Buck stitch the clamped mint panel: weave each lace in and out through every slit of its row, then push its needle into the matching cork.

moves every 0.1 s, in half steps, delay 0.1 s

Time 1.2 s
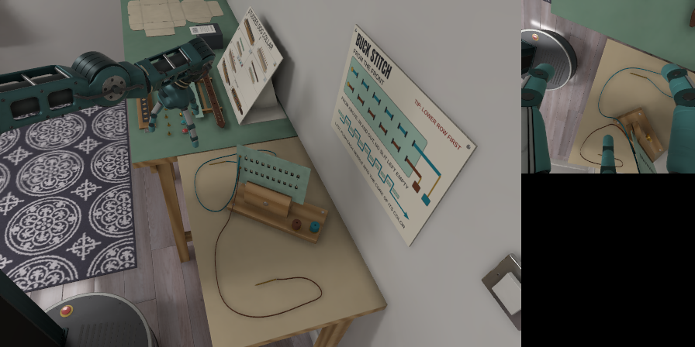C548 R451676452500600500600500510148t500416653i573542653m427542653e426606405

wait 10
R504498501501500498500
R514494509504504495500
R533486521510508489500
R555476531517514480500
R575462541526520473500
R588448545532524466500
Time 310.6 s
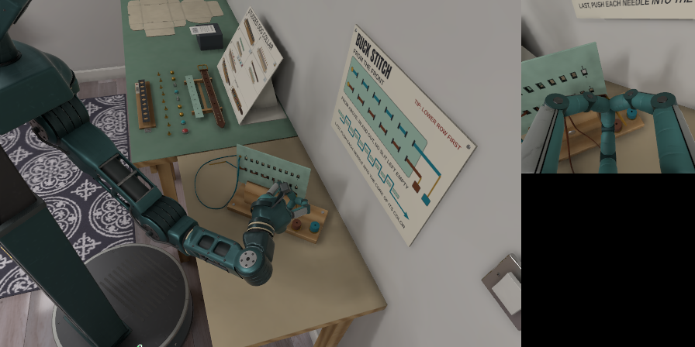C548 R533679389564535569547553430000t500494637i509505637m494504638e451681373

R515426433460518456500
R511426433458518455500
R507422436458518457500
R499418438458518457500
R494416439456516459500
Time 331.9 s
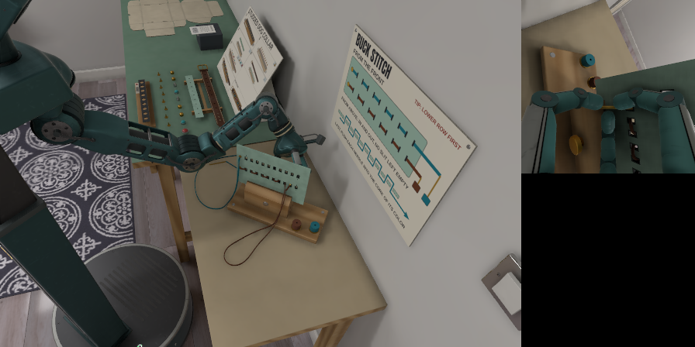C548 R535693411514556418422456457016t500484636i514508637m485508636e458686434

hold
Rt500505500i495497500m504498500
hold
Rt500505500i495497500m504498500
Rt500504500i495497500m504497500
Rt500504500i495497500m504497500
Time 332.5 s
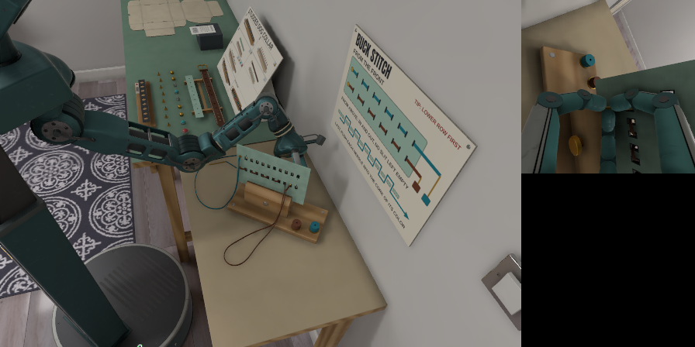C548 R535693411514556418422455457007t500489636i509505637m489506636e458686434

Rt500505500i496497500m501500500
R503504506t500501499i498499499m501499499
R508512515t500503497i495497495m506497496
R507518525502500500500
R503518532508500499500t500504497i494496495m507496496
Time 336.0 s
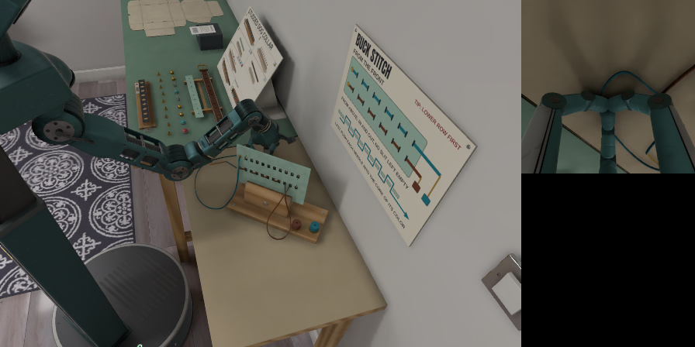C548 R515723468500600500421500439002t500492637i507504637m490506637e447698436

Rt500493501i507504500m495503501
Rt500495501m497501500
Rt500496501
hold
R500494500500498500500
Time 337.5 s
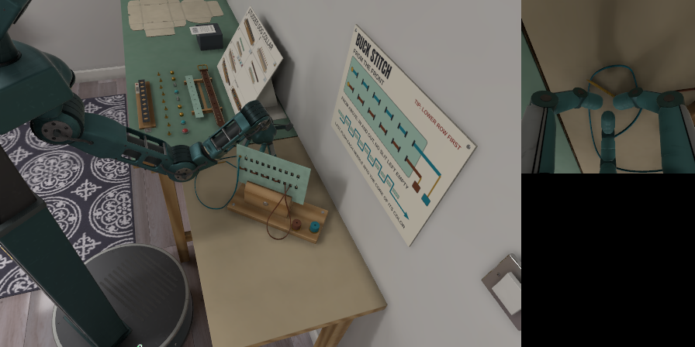C548 R511717465500600500473500404016t500483637i514508636m486508636e453694432

R493492493500454500500
R493494493500464502500
R494496495500476502500
R498496498500486500500
R500498498500494500500
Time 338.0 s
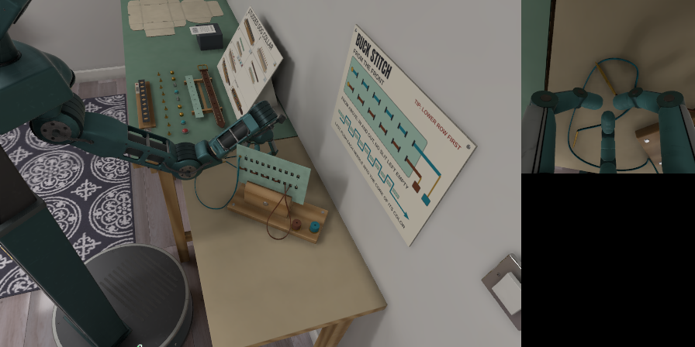C548 R509715463500600500511500401016t500483637i514508636m486508636e456690431

hold
hold
hold
R505512507500504500500
R511524513500508500500
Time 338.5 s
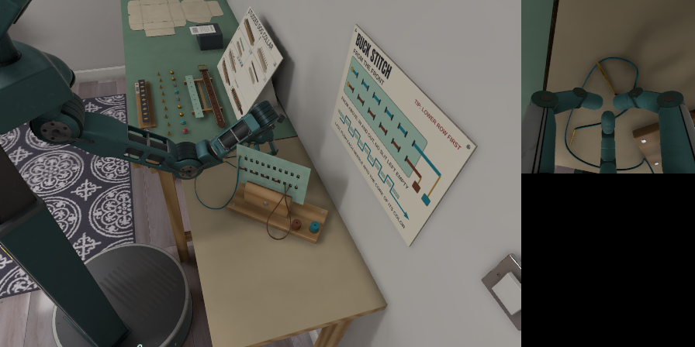C548 R510715463500600500514500401016t500483637i514508636m486508636e456690431

R512528515500508500500
R513526513500506500500
R507524507500504500500
R502522500
R497514494
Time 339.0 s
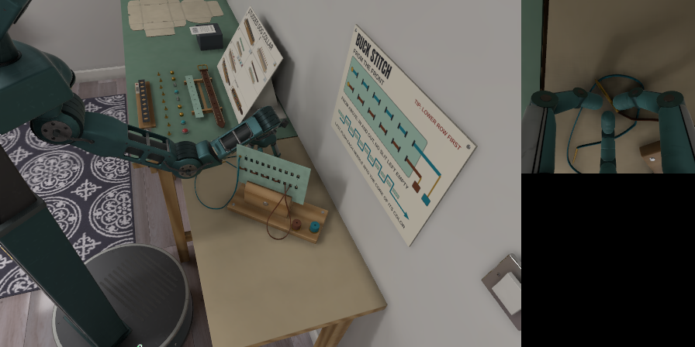C548 R512722465500600500508500400016t500483637i514508636m486508636e456690432

R493506489
R493504489
R497506492
R499506494
hold
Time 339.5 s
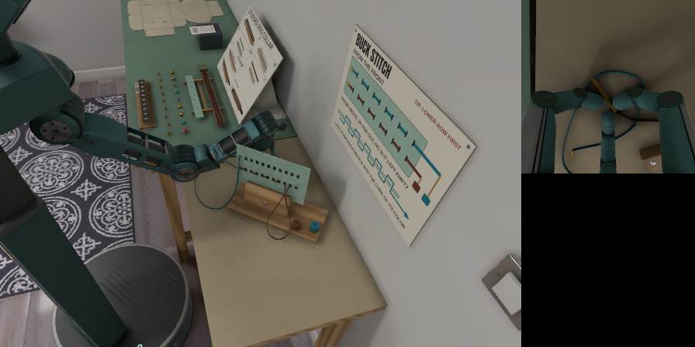C548 R511723464500600500508500400016t500483636i514508636m486508636e454693431

hold
Rm500500501
Rt500502501i498499501m502499501
Rt500504500i496498500m504498500
Rt500505500m504498500
Rt500504500i496498500m504498500
Rt500504501i496498501m504498501
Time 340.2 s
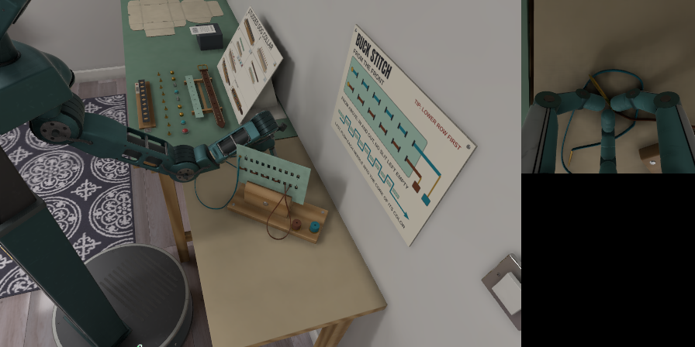C548 R511723463500600500508500400009t500487636i511506636m489506636e454693431

Rt500504501i496498501m504498501
Rt500504500i501500500m504498500
Rt500505499m505497499
Rt500503497i495497496m504498496
Ri493496496m504498496
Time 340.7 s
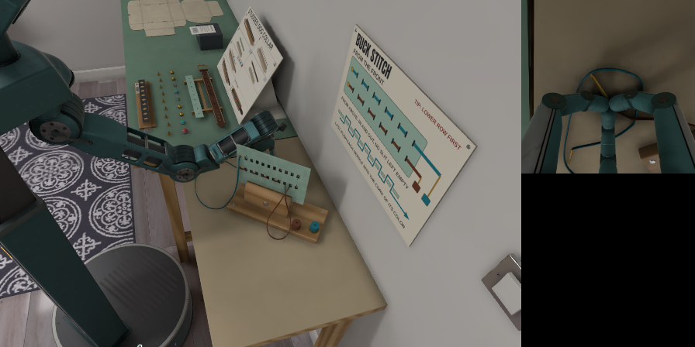C548 R511723463500600500508500400002t500492637i510506637m492504637e454693431

R500504500t500503497m505497496
R500492500i492495496m506497496
R500478500t500504497
R500466502500504500500t500505497i491495495m507496495
R500458500500508500500t500505496i490494494m508495494
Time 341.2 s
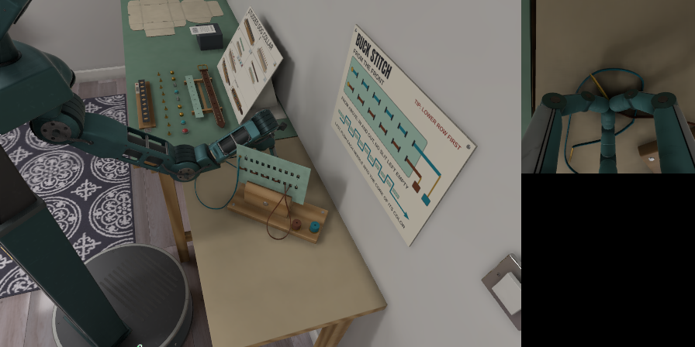C548 R511721463500600500508500400002t500492636i510506637m492504637e455692431

R500446500500516500500
R500436500500524500500t500506495i489494493m509495493
R500434500500526500500t500507495i488493492m510494492
R500438500500524500500
R500452500500518500500t500508494i487492491m511494491
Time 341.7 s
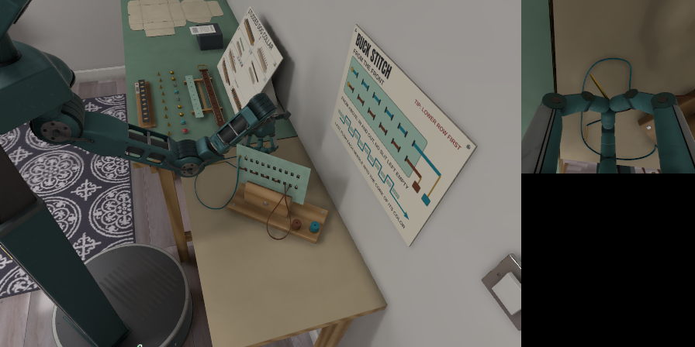C548 R511707463500600500492500400002t500492637i510505637m492504637e458688432

R500468500500512500500t500508493i486492490m512493490
R500484500
Rt500509492i485491488m513493488
hold
Rt500510491i484491487m514492487
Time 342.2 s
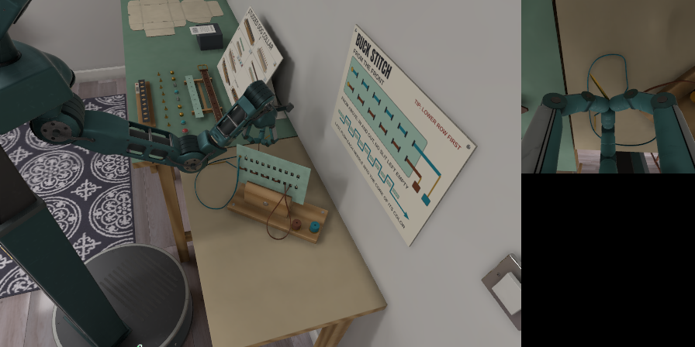C548 R511699463500600500482500402002t500493637i509505637m492504637e460685433

R500502500
R500510500t500511491i483490486m515491486e500510500
R500526500t500511490i482490485m516491485e500526500
R500542500e498540500
R500550500e496546500
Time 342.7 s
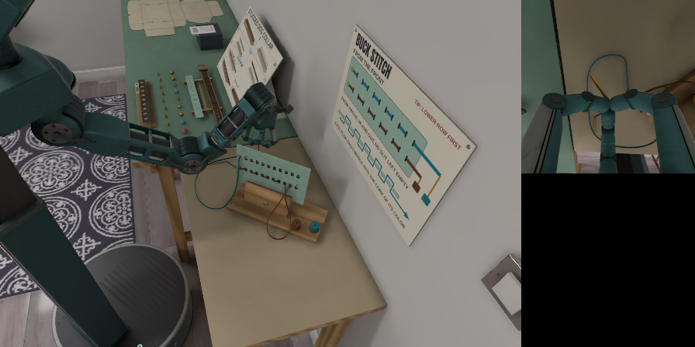C548 R511702463500600500482500402001t500493637i509505637m492504637e460687433

R500548500e496546500
R500542500e500542500
R500532500e504536500
Re504520500
hold
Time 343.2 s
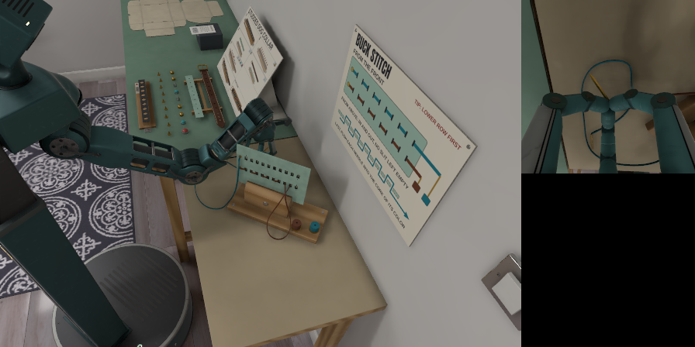C548 R511714463500600500482500402001t500493637i509505637m492504637e459699433

hold
hold
hold
R512500505494498495500
R525498511487492489500
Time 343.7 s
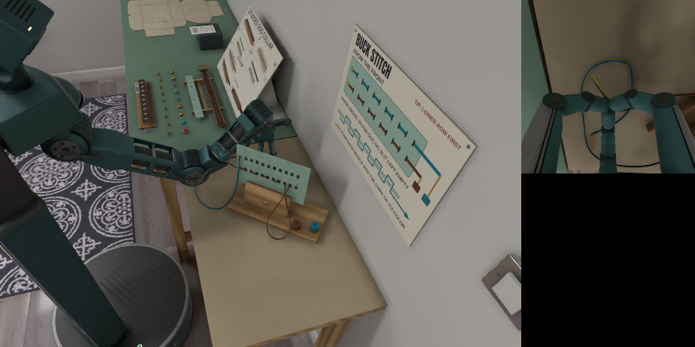C548 R511714463500600500482500402001t500493637i509505637m492504637e460699433

R537494512480486482500
R543496511472482475500
R550496505465478470500
R554496500459472470500
R553494492455468471500
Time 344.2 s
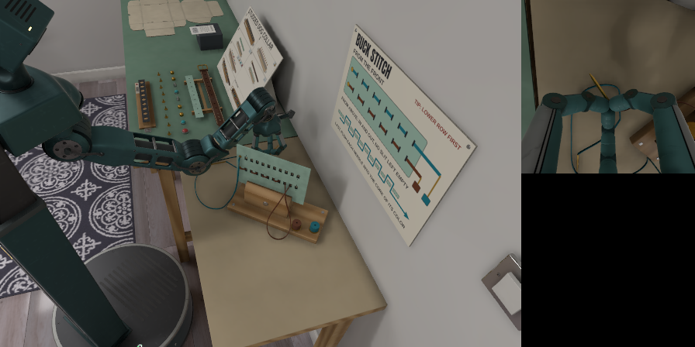C548 R522713465519596481494482402001t500493637i509505637m492504637e460694440

R546494485453468473500
R541492478450466475500
R539490474450464477500t500510491i484491487m514492487
R535488474450464483500t500508493i487493490m511494490
R531488471449464487500t500505495i490494493m508495493
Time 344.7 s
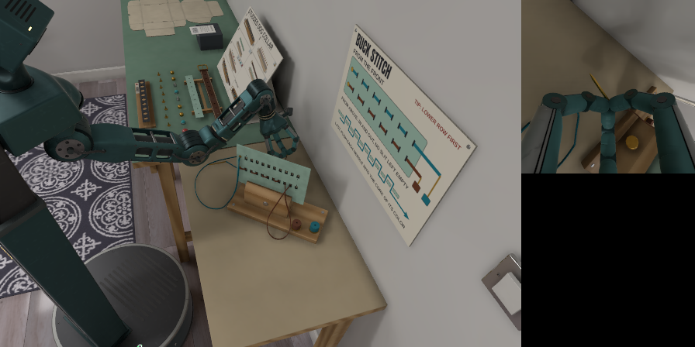C548 R535710459550573454513441420001t500493637i509505637m492504637e458693447

R525486472447464490500t500503497i494496496m505497496
R523484474446464494500
R521482476448464498500
R518482478447464502500
R516482482447464506500
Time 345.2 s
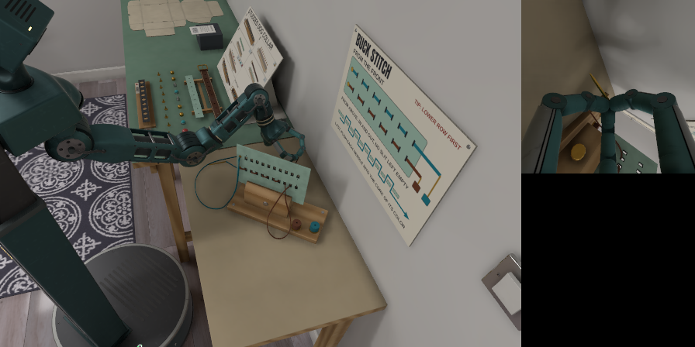C548 R543705452572544447528411464001t500493637i509505637m492504637e455696449

R514484485447466510500
R511486487448466515500
R509486489448468519500
R507486489449468523500
R505488492451470525500
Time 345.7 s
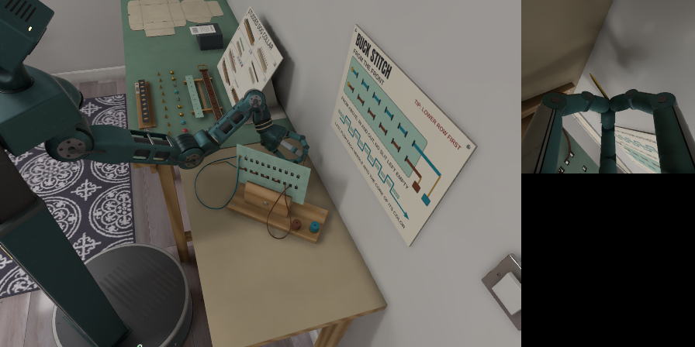C548 R547701448584529455541411520001t500493637i509505637m492504637e454698449

R503492490451472529500
R503492492450472531500
R501492490452474535500
R499494490454476537500
R495496489458478540500
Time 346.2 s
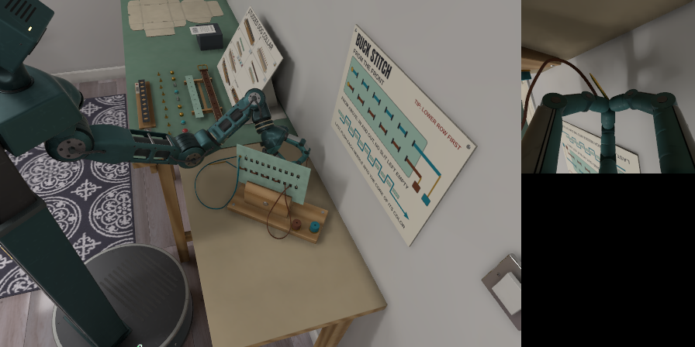C548 R548698445587535464550444566001t500493637i509505637m492504637e454697449

R493496487457480542500
R492494485459482544500
R490494483461482546500
R488492481461482548500
R486492478462484550500
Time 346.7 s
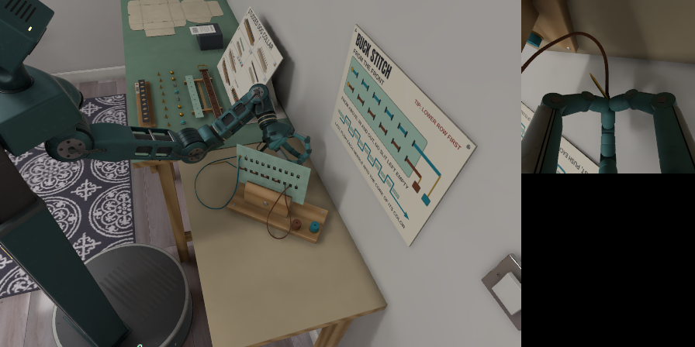C548 R545697442576554463547494588001t500493637i509505637m492504637e457693450

R486490478464486551500
R484490476466488551500
R485490472466488553500
R487490468468486553500
R490494465470486555500
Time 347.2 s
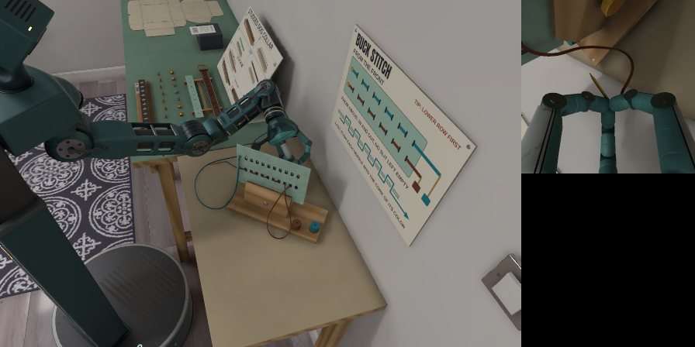C548 R541695435551570451526542587001t500493637i509505637m492504637e461685451

R490496463472488555500
R494500461474488554500
R498508460477486550500
R502516462483486544500
R504522466488488537500
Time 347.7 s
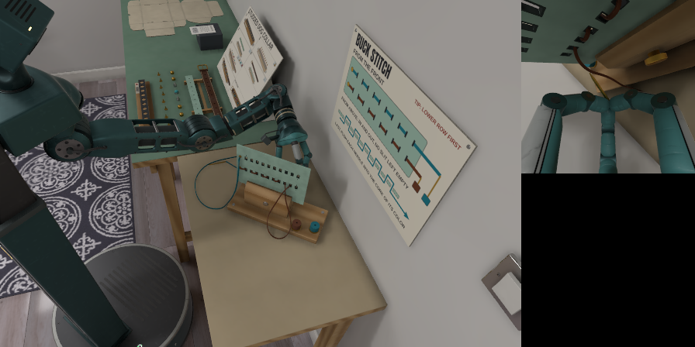C548 R538695424521574437488566574001t500493637i509505637m492504637e465678448

R505522472493490525500
R504518482496494518500
R503510490
hold
R500502500500498500500
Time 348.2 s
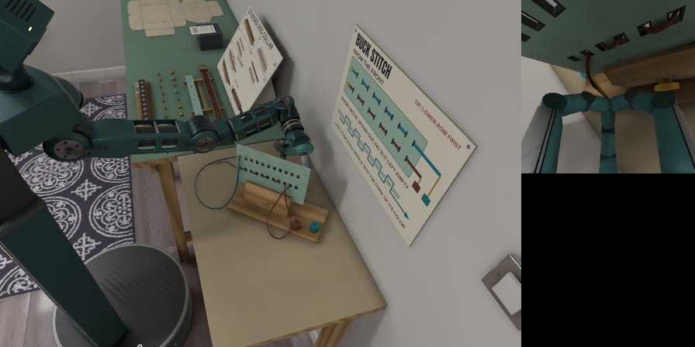C548 R539700418509574433468566568001t500493637i509505637m492504637e467676445

hold
hold
hold
R501506508500498500500
R502510516500494500500
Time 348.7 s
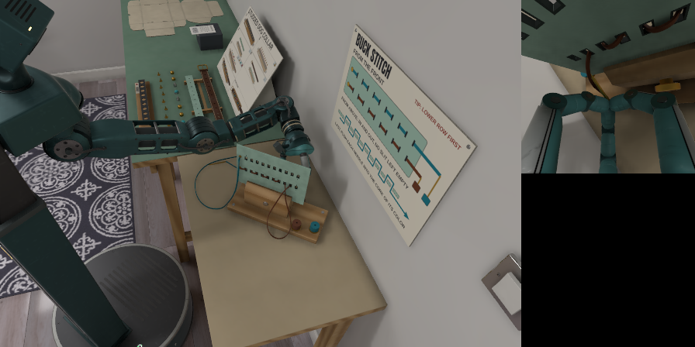C548 R539700418510574433467566568001t500493637i509505637m492504637e467677444

R502502514
R503488506
R504482500
R503482494500502500500
R499488486500504500500
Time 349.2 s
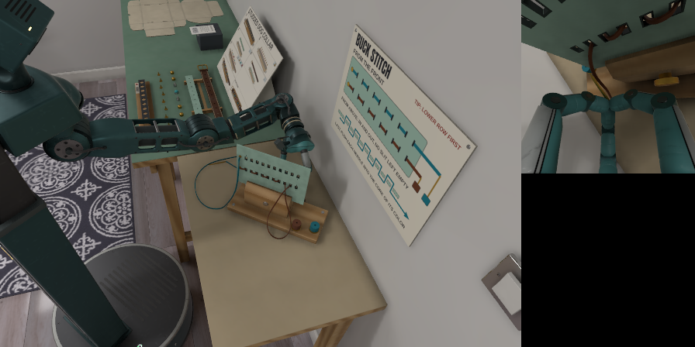C548 R540699420511574433465566567001t500493637i509505637m492504637e466676446

R498494484500506500500
hold
R500498496
hold
hold
R497500494500498500500
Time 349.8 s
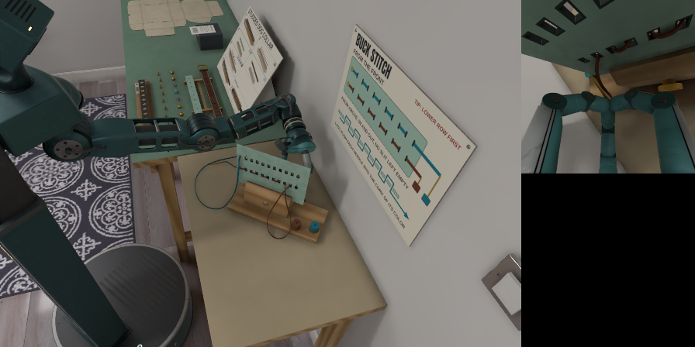C548 R540697417509574433467566568001t500493637i509505637m492504637e467674444

R491500487500498502500
R492496485
R495492487
R497490488
R497490488
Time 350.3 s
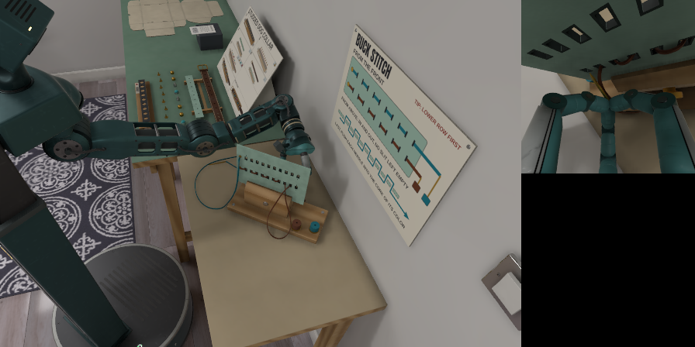C548 R538697415509574433466566568001t500493637i509505637m492504637e466679443

R497490488498500500500
R497490488496500502500
R495490487494500501500
R495490487494500501500
R497494490494500501500
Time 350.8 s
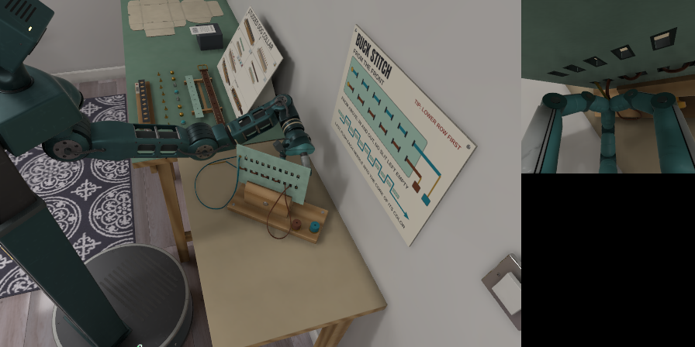C548 R538694412509572431466567566001t500492637i509505637m492504637e466681442

R499498494492500501500
R498502498488500503500
R500504498485500504500
R500502498488500503500
R500502498492500503500
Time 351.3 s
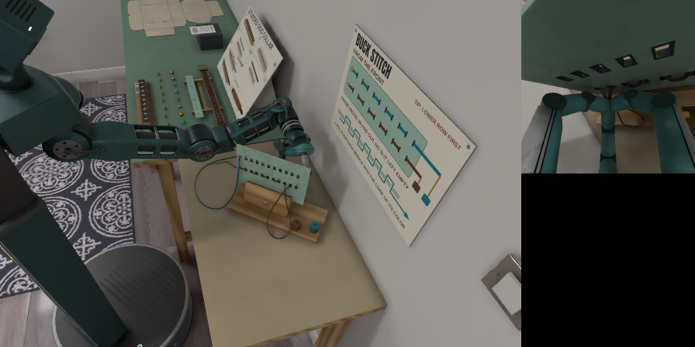C548 R537693410507565425464572559002t500492637i509505637m492504637e466682442

Rt500504497i492495496m506497496
R498502498498500500500i491495495m507496495
Rt500505496m507496494
Rt500506496i490494494m508495494
Rt500506495i489494493m509495493
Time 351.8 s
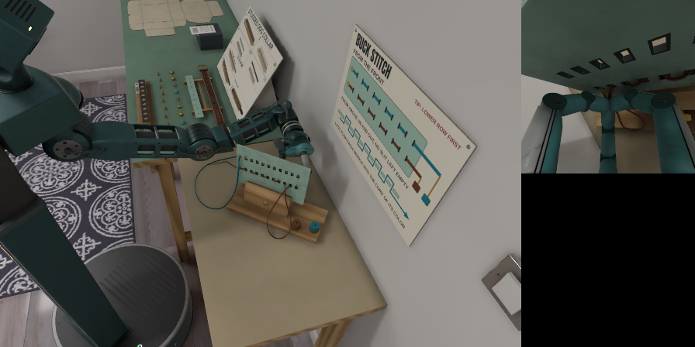C548 R537693410507562422464574556001t500492637i509505637m493504637e466682442

Rt500507495
Rt500506495
R500504498t500505496i491495494m507496494
R502508498t500504497i492496496m505497496
R502512502t500503498i493496497m504497497
R501518506t500502498i494497497m504498497
R503522508m503498497
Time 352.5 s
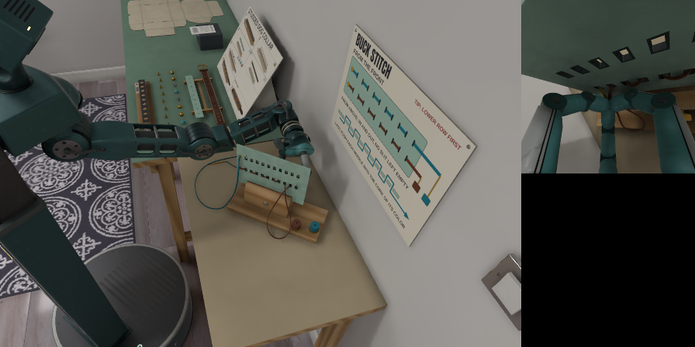C548 R537693410507562422464575556001t500492637i509505637m493504637e466681442

R505526513i495497498m502499498
R506528515t500502499
R506530517i495497499
hold
Ri496498499m501499499
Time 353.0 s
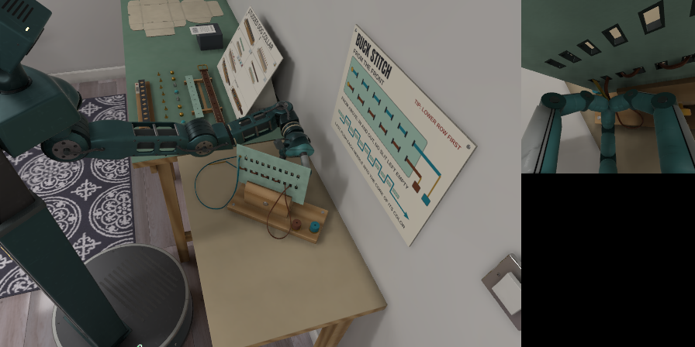C548 R538696412507562422464574556002t500491637i509505637m493504636e466679443

hold
hold
R498498500
hold
hold
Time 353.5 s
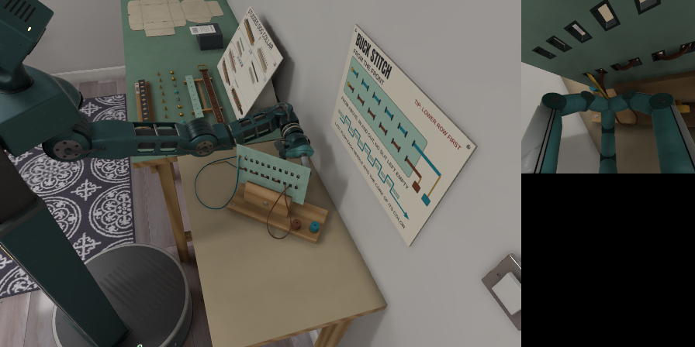C548 R538697413506562422464574556000t500492637i508504637m493504636e466679444

R502490500i497498497m503498498
R502478500t500503498i496497497
R502472498t500504497i495497496m505497497
R499474494
R497478490
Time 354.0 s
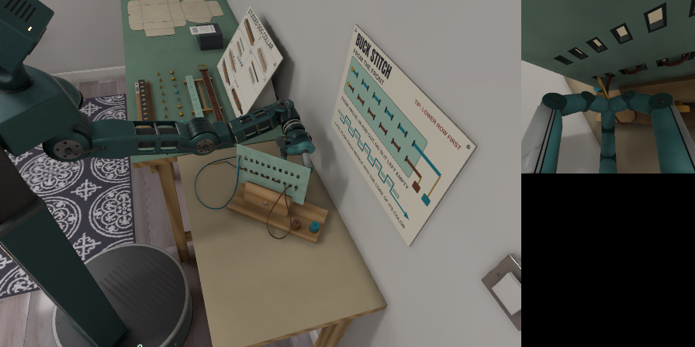C548 R538693412506562422464574556000t500492636i507504636m493504636e467677444

R497482490
R499486492i495497496
R499490494t500504497m505497496
R497492494
R497492494
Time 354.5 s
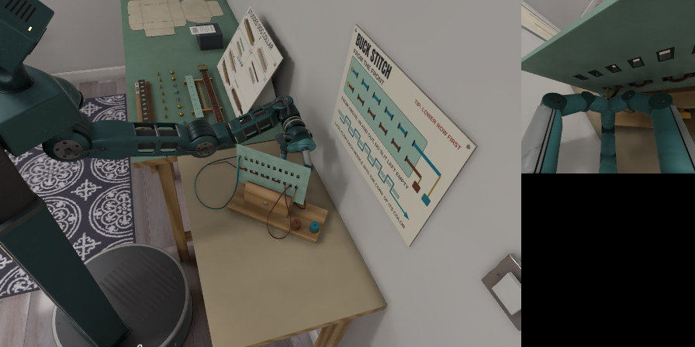C548 R538689410506562422464574556000t500493636i507504636m494504636e467679443

R496490496i494497496
R498490496t500505497
R498490496i493496495m506496496
R498490496
R498494498m506496495
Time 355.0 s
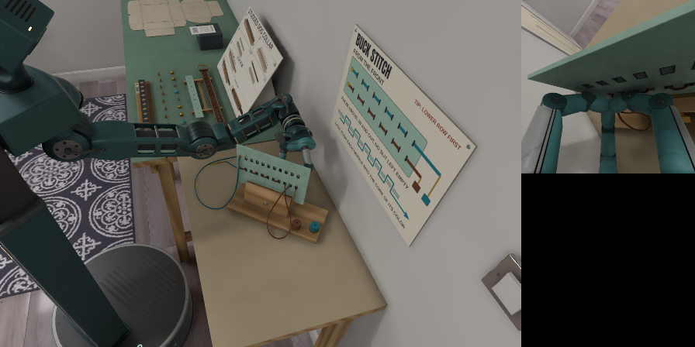C548 R537687409507562422464574556000t500493636i507504636m494504636e467680442

R498498498t500505496
hold
Rt500504498i495497497m504497497
Rt500502499i497499498m502499499
Rt500501499
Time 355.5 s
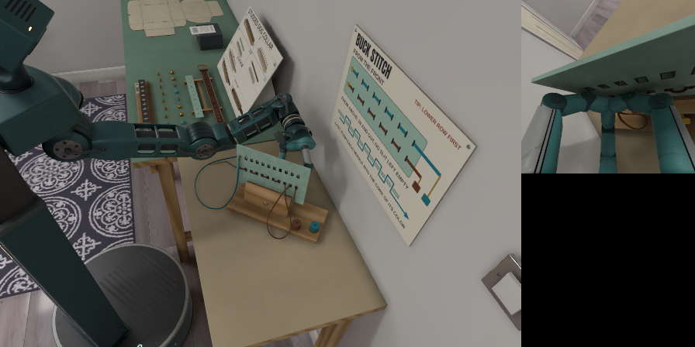C548 R537686408506562422464574556000t500493636i507504636m494504636e466680442

hold
hold
hold
hold
Ri498499498
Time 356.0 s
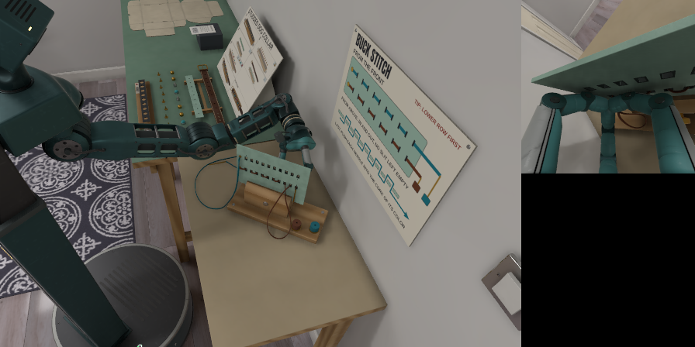C548 R537686408506562422464574556000t500492637i507504637m493504636e467680442

Rt500500499i500500499m500500499
Rt500495500i504502500m496502500
Rt500492500i507504500m493504500
hold
Ri506504501
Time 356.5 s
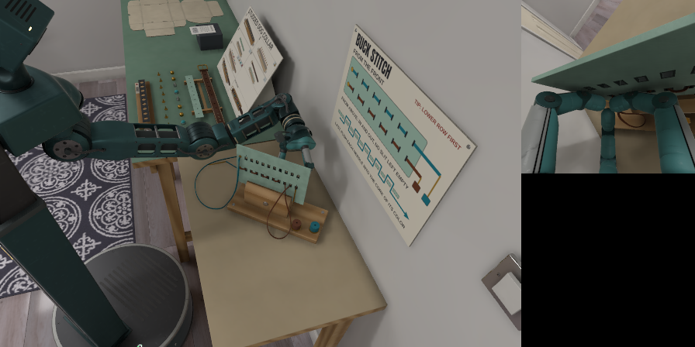C548 R537686409506562422464574556010t500486637i510506635m489506636e467680442

Ri505503501
hold
Ri504502502
Ri504502502
R500500498
R504502504
R505502513i503502502
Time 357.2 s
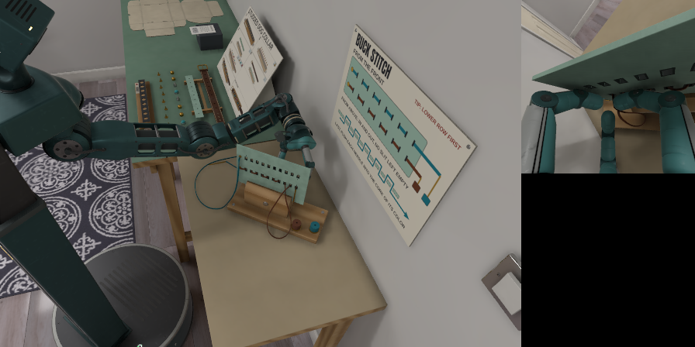C548 R537686409506562422464574556016t500484637i515509636m486508636e467679442

R508502521i500500501
R507498525i498499500
R507488527502500498500
R505476527503502494500i498499499
R507458513510506485500
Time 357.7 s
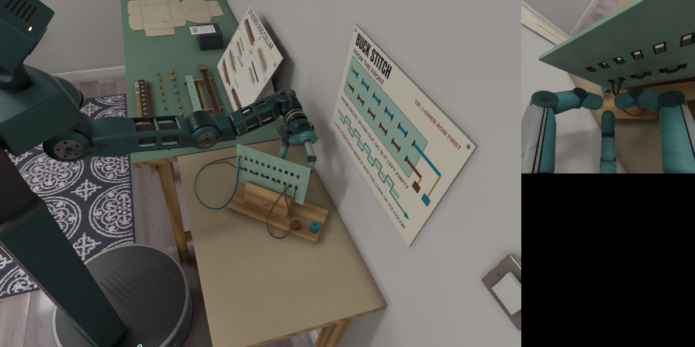C548 R539685415507563422464574557017t500484637i515509637m486508636e468672445

R513442495517508474500
R516432482524514464500
R518428478529516457500
R521432474533518453500
R523440472537518454500
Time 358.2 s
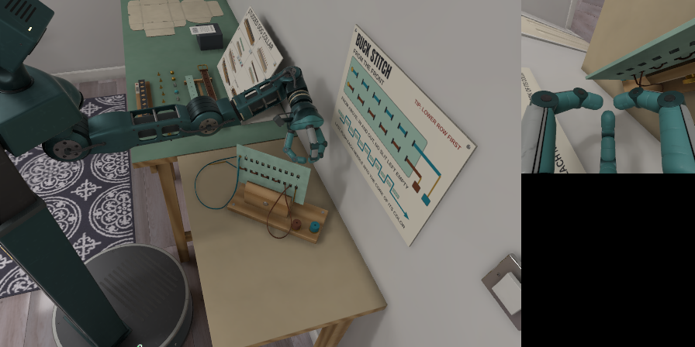C548 R543669413520573434494568573016t500484637i514508636m486508636e471658443

R525450470539520454500
R527458471539520454500
R527468471541520456500
R529474473543520458500
R529480473544520460500
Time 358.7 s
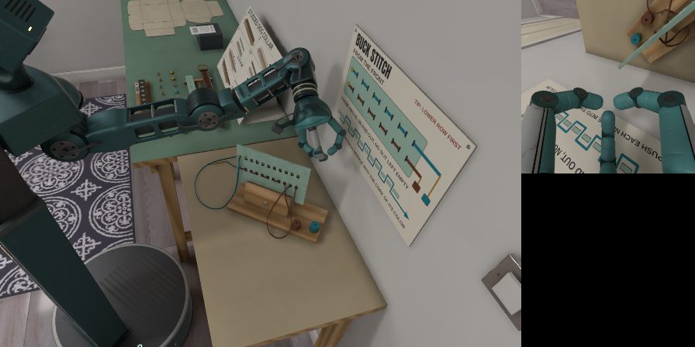C548 R551658406542580457531532590016t500484637i514508636m486508636e473645434

R529486473544522462500
R527490473546524465500
R527496473548524465500
R525500472548526467500
R523506474549528471500
